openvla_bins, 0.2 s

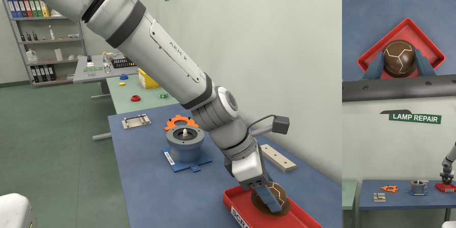R 211 167 428, 58 79 20, -27 42 -87, 54. Camera 419, -4 -90 -42

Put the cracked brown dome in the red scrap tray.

128 146 137 128 128 128 119
